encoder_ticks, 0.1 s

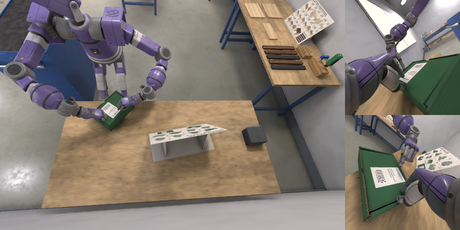R joints 104 20 -98 79 115 -48 -52, 490 68 96, -1 5 -100, -12 99 5, 5, tips 17 34 124, 15 65 126, 6 44 74, -10 40 66. L joints 26 62 -20 105 131 -45 -83, 421 185 103, 21 -54 -82, -30 76 -58, 4, tips 9 -34 123, 15 -63 125, 7 -43 74, -10 -40 66. Torso joints 445. Base. Camera 934 433 1039, -44 9 -89, 4 100 8
3236,2276,931,2946,3351,1506,1456,5,17,34,124,15,65,126,6,44,74,-10,40,66,2349,2755,1818,3248,3539,1539,1102,4,9,-34,123,15,-63,125,7,-43,74,-10,-40,66,445,0,0,2048

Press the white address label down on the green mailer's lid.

3232,2274,930,2936,3349,1505,1448,20,11,21,126,15,69,126,6,44,74,-10,40,66,2354,2744,1810,3233,3530,1536,1095,32,1,-7,124,16,-63,125,7,-43,74,-10,-40,66,444,0,0,2048
